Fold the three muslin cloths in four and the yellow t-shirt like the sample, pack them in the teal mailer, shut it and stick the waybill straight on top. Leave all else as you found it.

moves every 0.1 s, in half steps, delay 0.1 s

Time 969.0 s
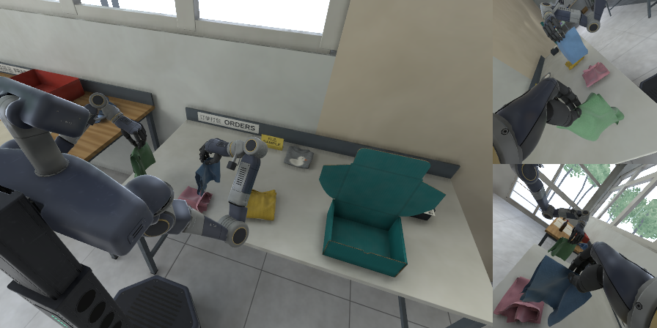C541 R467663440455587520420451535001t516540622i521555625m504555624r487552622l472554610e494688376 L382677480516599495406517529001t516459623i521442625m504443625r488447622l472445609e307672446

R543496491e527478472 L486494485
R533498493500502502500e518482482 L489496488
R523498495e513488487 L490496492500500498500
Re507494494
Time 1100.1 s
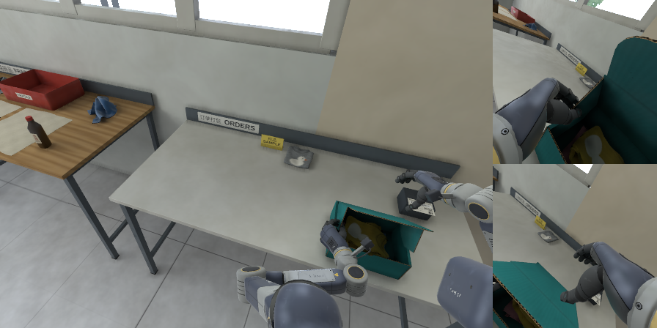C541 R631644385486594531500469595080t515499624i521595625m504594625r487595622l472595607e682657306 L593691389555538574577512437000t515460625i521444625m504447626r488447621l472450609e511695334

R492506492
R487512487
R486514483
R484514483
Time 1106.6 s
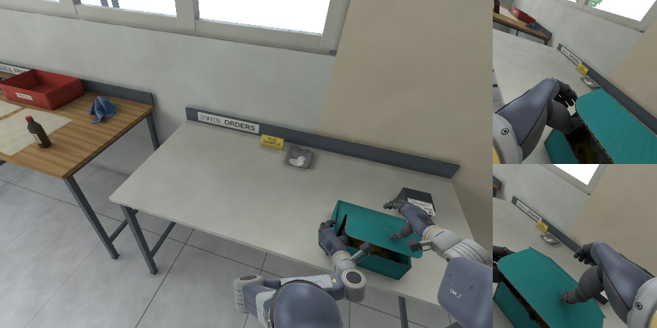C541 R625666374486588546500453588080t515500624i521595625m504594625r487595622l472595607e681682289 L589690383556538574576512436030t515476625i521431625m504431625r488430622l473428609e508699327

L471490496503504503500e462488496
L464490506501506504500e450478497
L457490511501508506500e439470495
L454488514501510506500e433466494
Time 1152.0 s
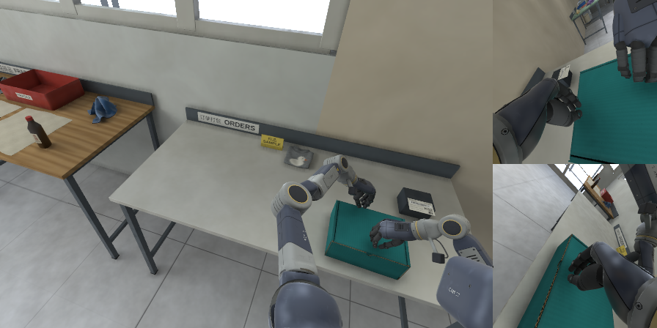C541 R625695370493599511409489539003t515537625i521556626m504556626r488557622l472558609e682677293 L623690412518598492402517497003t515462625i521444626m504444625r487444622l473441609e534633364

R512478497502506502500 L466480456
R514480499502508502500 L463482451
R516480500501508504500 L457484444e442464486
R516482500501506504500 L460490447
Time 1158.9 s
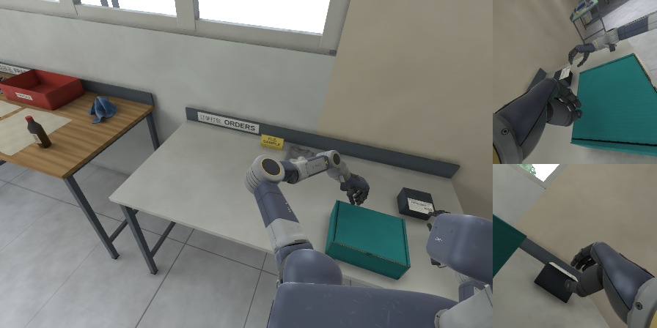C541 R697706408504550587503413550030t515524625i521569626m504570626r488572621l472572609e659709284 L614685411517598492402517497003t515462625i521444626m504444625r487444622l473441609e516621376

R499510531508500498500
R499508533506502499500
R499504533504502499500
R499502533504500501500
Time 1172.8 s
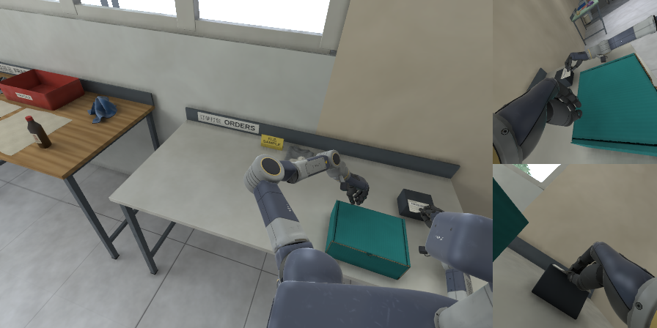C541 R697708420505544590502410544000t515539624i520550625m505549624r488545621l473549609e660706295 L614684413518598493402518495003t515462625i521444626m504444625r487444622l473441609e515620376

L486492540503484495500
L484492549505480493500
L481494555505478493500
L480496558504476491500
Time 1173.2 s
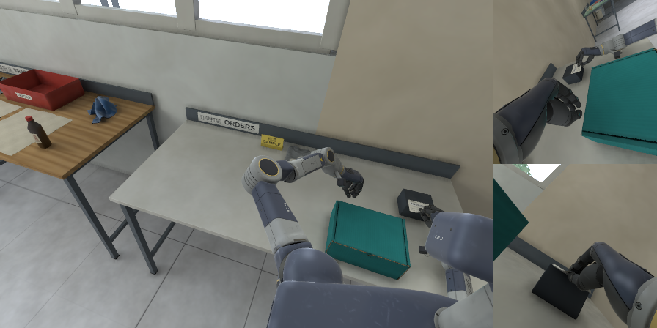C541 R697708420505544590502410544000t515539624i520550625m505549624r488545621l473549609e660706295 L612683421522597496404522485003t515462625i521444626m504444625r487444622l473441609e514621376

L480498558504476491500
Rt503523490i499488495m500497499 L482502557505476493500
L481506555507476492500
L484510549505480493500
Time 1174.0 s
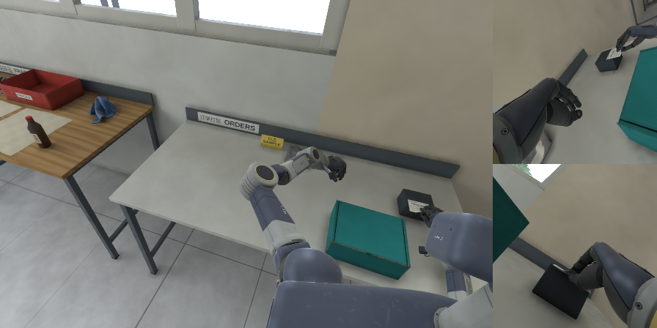C541 R697708420505544590502410544000t514541624i517551626m504550625r488545621l473549609e660706295 L605686446532594510416533457003t515462625i521444626m504444625r487444622l473441609e513629377

hold
Rt501522490i496488495m500496498 L499498496500500500500
Ri494490496
hold
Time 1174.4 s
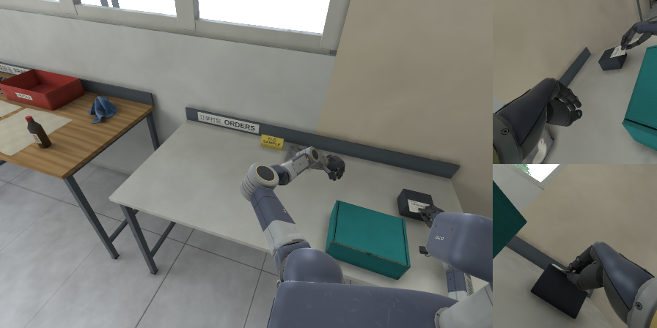C541 R698708420505544590503410544000t517540624i525550626m504549624r488545621l473549609e660706295 L605686447532594511417534456003t515462625i521444626m504444625r487444622l473441609e513629377

R492492493i498486494 B500500499
R489492496500498500500 B501500497
R483492498 B502500495
R477492499502496500500 B503499493
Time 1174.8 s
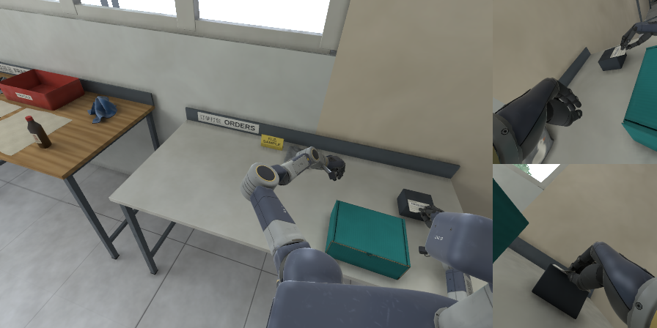C541 R697708420505544589503410544000t515541624i522551626m504550625r488545621l473549609e660706295 L606686447532594511417534456003t515462625i521444626m504444625r487444622l473441609e514629377

R472492502502494500500 B504499491
R468492503502494500500 B505499489
R464492506500494500500 B505499487
R459492507500492500500e502498502 B505499485
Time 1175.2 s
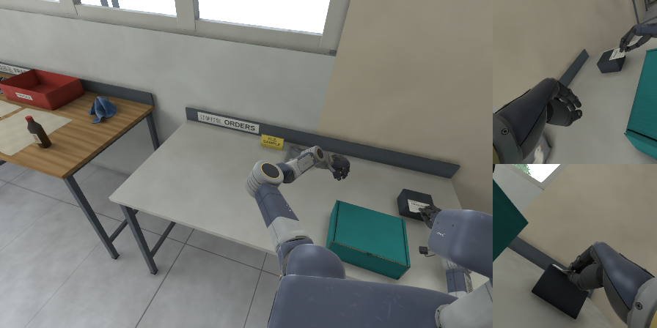C541 R697708420505544590502410544000t516540624i523551626m504550625r488545621l473549609e660706294 L613686448533594510415534459003t515462625i521444626m504444625r487444622l473441609e519629382

R455492508502492500500e500498502 B506499484
R453492508502492500500 B507499482
R449492509500492500500 B508499481
R445492510500490500500 B508499480
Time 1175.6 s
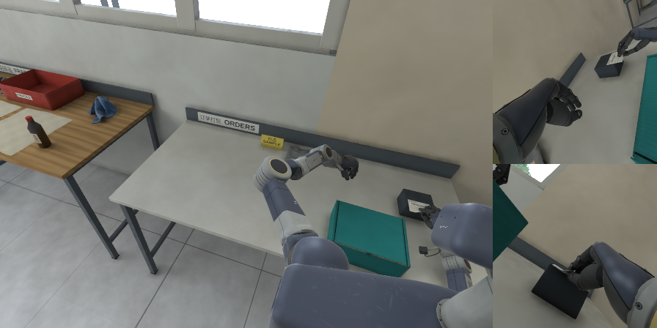C541 R697708420505544590503410544000t516540624i523551626m504550625r488545621l473549609e662706294 L621686448533594509414534463003t515462625i521444626m504444625r487444622l473441609e524629386

R443492512502490500500 B508498479
R441492513502490500500 B509498478
R439492513502490500500 B509498477
R439492513502488500500 B509499476
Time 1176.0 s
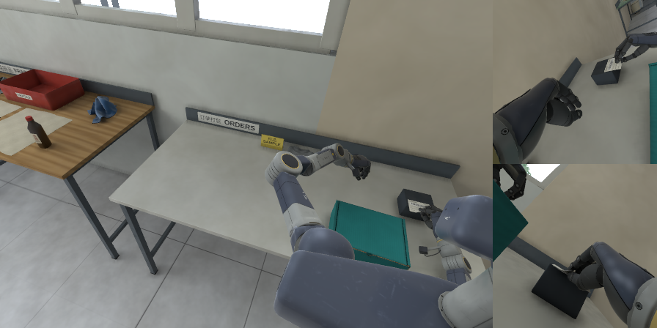C541 R697708420505544590503410544000t516540624i523551626m504550625r488545621l473549609e663706293 L635686449534594507411534468003t515462625i521444626m504444625r487444622l473441609e534629392

R439492513500488500500 B509499476
R437492514500490500500e497500505 B509498477
R437492514502490500500e497500505 B509498477
R439492511502490500500 B509498477
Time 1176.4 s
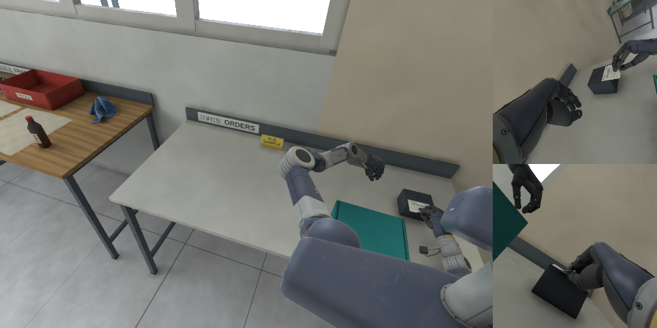C541 R697708420505545589503410545000t516541624i523551626m504550625r488545621l473549609e664706292 L649687448534594504409534475003t515462625i521444626m504444625r487444622l473441609e545629399

R439492513502490500500 B509498477
R441492511502490500500 B509498477
R445492510500490500500 B509499478
R449492509500490500500 B508499479
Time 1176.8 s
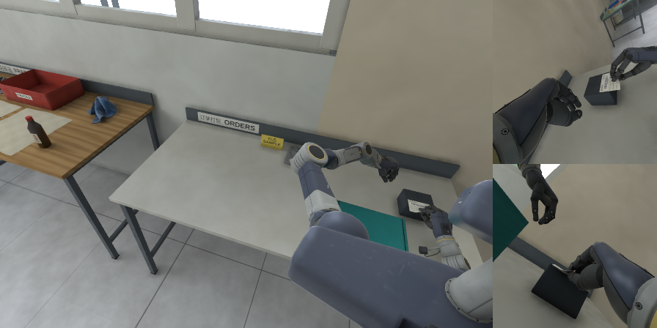C541 R697708420505544590503410544000t516541624i523551626m504550625r488545621l473549609e666707291 L666687446534594501408534482003t515462625i521444626m504444625r487444622l473441609e559629406

R451492509502492500500 B507499481
R455492508502492500500 B507498482
R458492505500492500500 B507498483
R462492504500492500500t501521491i496484493m501495497 B506499485
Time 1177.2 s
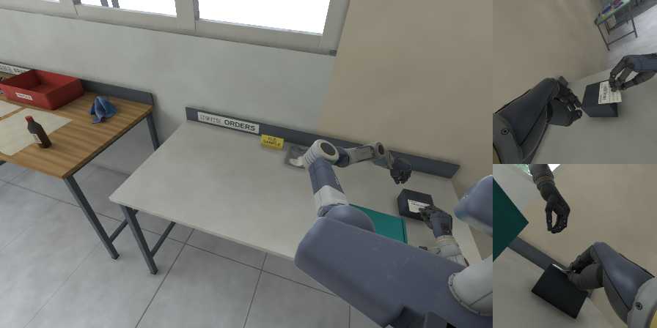C541 R697708420505544589502410544000t516541624i523551626m504550625r488545621l473549609e667707291 L677686443534594499407534487003t515462625i521444626m504444625r487444622l473441609e568629409

R468492503 B505500487
R472492502502496500500 B504499488
R471492500502494500500e505498503 B504499490
R479492498e506498501 B503500492
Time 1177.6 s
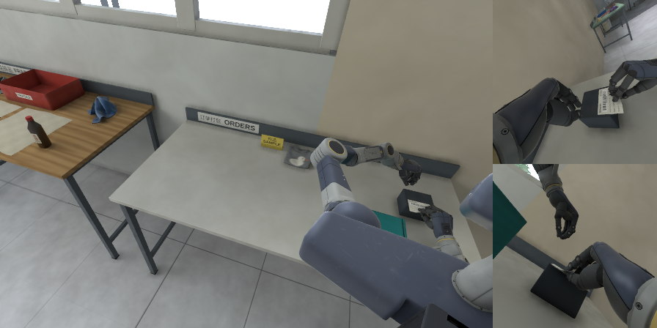C541 R698708419506544589503410544000t518539624i528550626m504549624r488545621l473549609e667707291 L684687441534594498406534491003t515462625i521444626m504444625r487444622l473441609e573629411

R485492495 B502500494
R489494494500498500500
Rt499523490i492484493m500497499
hold
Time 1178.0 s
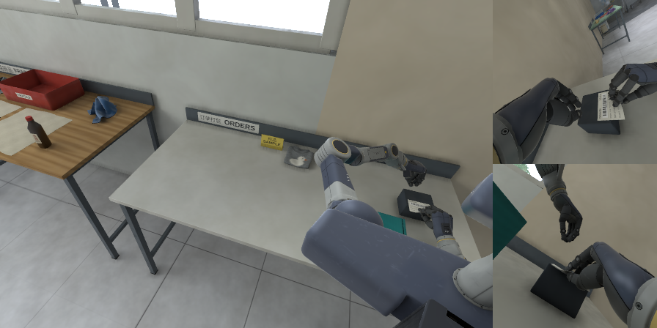C541 R698708419506544589503410544000t517539624i527550626m504549624r488545621l473549609e668707290 L688687440534594497406534492003t515462625i521444626m504444625r487444622l473441609e576629412

R496492491502498500500
Rt502522491i498485494m500496498r500499499
hold
hold
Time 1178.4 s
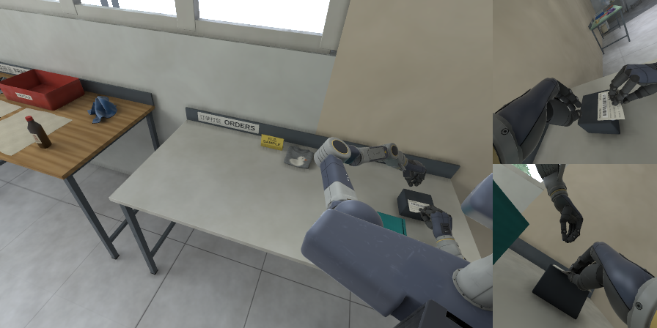C541 R697708419505544590503410544000t514540624i520550626m504550625r488545621l473549609e668707290 L687686440534594497406534492003t515462625i521444626m504444625r487444622l473441609e576629412

Ri501487495
hold
hold
R499496496 L509500494
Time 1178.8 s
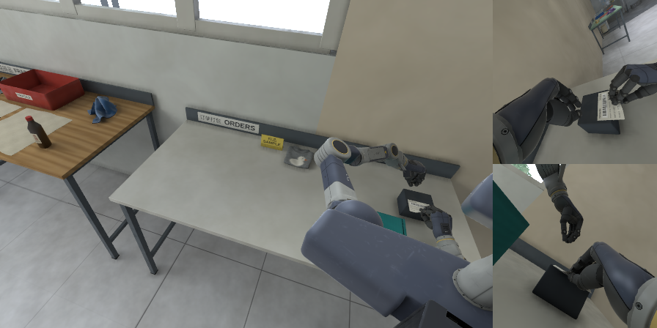C541 R697708419505544590503410544000t514540624i519550625m504550625r488544620l473549609e668707290 L688686440534594497406534492003t515462625i521444626m504444625r487444622l473441609e576629412

L519506494
L531514493
L538520494
L539524491
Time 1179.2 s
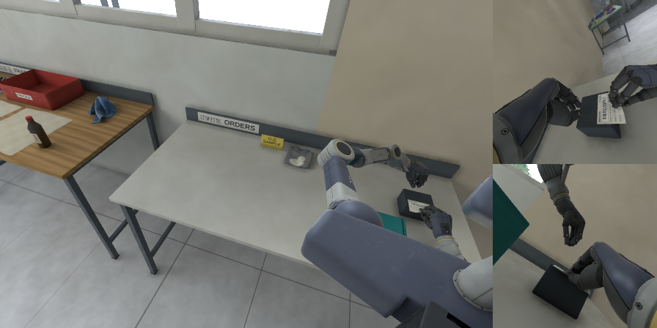C541 R697708420505544590503410544000t514540624i519550625m504550625r488544620l473549609e668706290 L692688440534594497406534492003t515462625i521444626m504444625r487444622l473441609e580631412

L535528492
L528530496
L524532497
L520534496
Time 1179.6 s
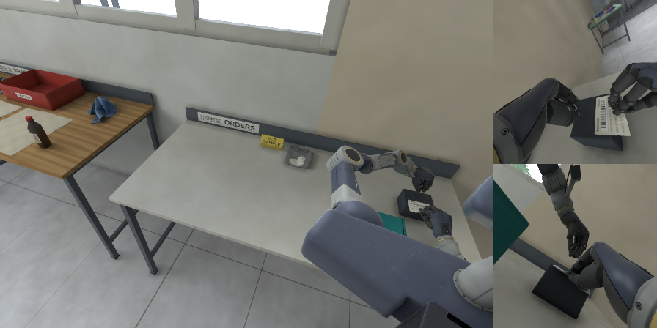C541 R697708420505544590503410544000t514540624i519550625m504550625r488544620l473549609e668707290 L699695439534594497406534492003t515462625i521444626m504444625r487444622l473441609e588637410

L515534495
L509530496
L503522497
L500510498
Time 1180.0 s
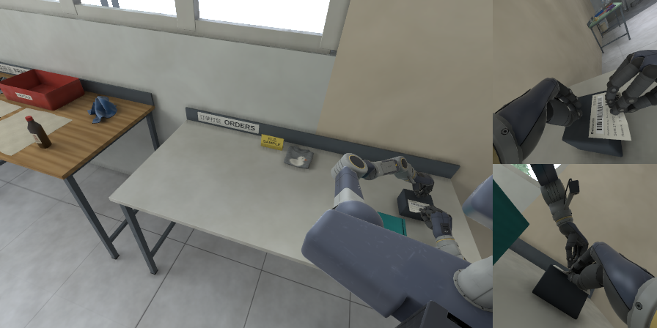C541 R697708420505544590503410544000t514540624i519550625m504550625r488544620l473549609e668707290 L703703439534594497406534492003t515462625i521444626m504444625r487444622l473441609e593643409

hold
hold
L499496496
hold
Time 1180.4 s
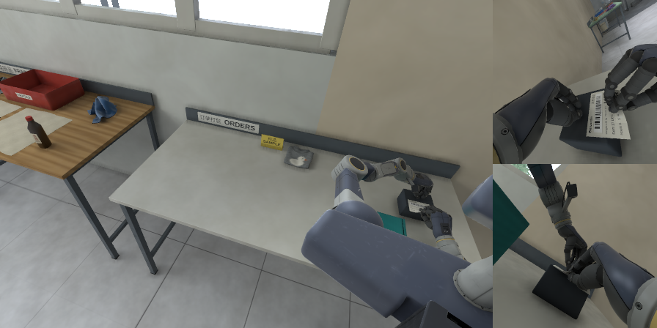C541 R697708420505544590503410544000t514540624i519550625m504550625r488544620l473549609e668707290 L703704439534594497406534492003t515462625i521444626m504444625r487444622l473441609e594644408

L499496496
L499494496
hold
hold
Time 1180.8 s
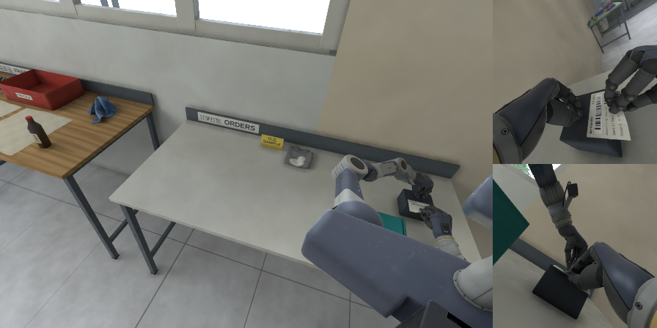C541 R697708420505544590503410544000t514540624i519550625m504550625r488544620l473549609e668707290 L703704439534594497406534492003t515462625i521444626m504444625r487444622l473441609e594644408

hold
hold
L499500496
L499504496
L499506496
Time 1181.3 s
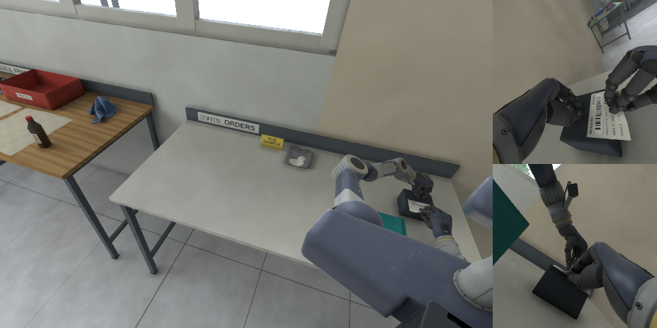C541 R697708420505544590503410544000t514540624i519550625m504550625r488544620l473549609e668707290 L703704439534594497406534492003t515462625i521444626m504444625r487444622l473441609e594644408

L499506496
L499506496
L499508496
L499512496t499501500
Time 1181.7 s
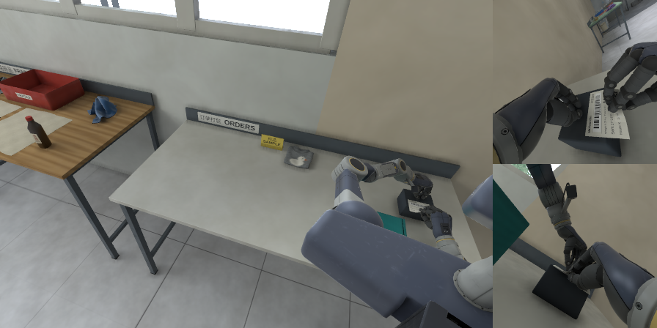C541 R697708420505544590503410544000t514540624i519550625m504550625r488544620l473549609e668706290 L703705439535594497406534492002t516461625i521444626m504444625r487444622l473441609e594645408

hold
L501514496
Lt498503500
hold
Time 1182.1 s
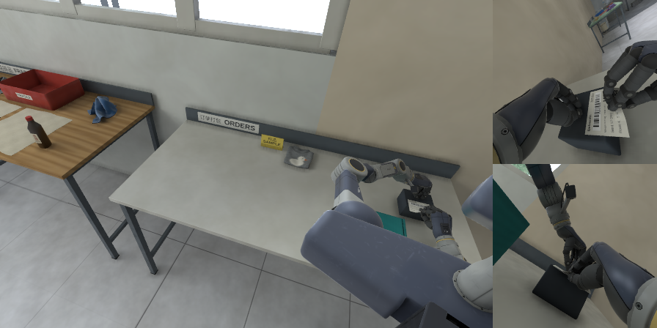C541 R697708420505544590503410544000t514540624i519550625m504550625r488544620l473549609e668706291 L703705439535594497406534492001t516460624i521444626m504444625r487444622l473441609e594646408

Lt497504501
Lt497504501
Rt504526488i501485494m501495497 Lt497505501
R499496496498500500500t504529486i500483493m501494497 Lt496505501
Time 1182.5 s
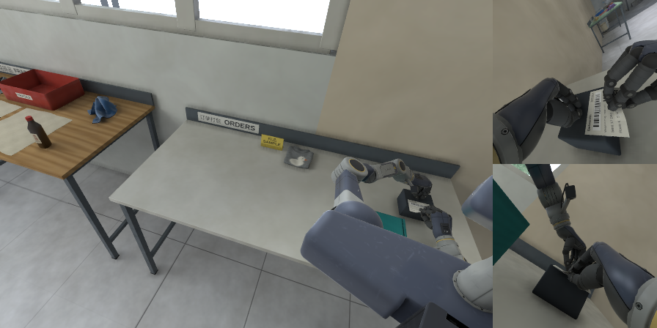C541 R697708420505544590503410544000t514540624i519550625m504550625r488544620l473549609e668706291 L703706439535594497406534492001t516460623i521444626m504444625r487444622l473441609e594646408

R501496496496500501500t504531485i501482492m501493496 Lt496505502
R502496498496500499500 Lt496505502
R500494498494500499500i498483493 Lt496505502
R500494500490498500500 Lt496506501
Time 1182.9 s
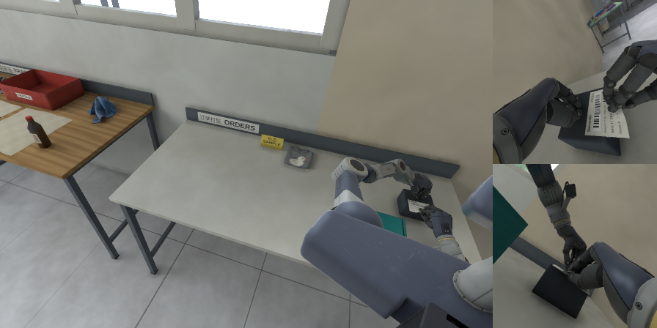C541 R697708420505547588503412547000t515540624i521551626m504550625r488544620l473549609e670706290 L703705439535594497406534492002t516461624i521444626m504444625r487444622l473441609e594646408

R500492500490498500500
R500492500490500500500 Lt496506501
R500490500490500500500
R500488502490500500500 Lt496506502
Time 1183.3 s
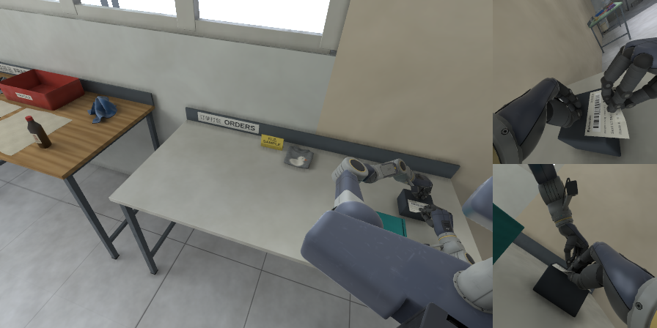C541 R697708420505553585503415553000t515540624i521551626m504549625r488544620l473549609e673705289 L703705439535594497406534492002t515461624i521444626m504444625r487444622l473441609e594646408

R500488500490500500500
R500486500490500500500
R500486500490498500500
R498482500492498500500 Lt496507501
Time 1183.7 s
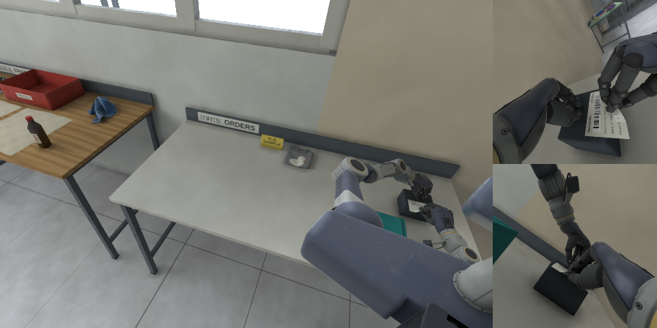C541 R697707420505560580504420560000t515540624i521551626m505549624r488544620l473549609e682701288 L703705439535594497406534492002t515462624i521444626m504444625r487444622l473441609e594646408

R498482498492500500500
R497480497492500500500
R497480495492498500500
R497480495t503531484m500495497
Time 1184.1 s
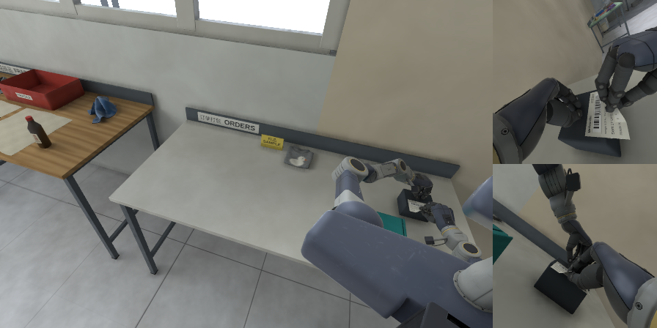C541 R697707420504567575504425566000t515540625i521550626m505548624r488544620l473549609e698689287 L704705439535594497406534492003t516462624i521444626m504444625r487444622l473441609e594645408

R498480492498500500500t504531484i498481491m500494496
Lt495507501
hold
Lt494507502
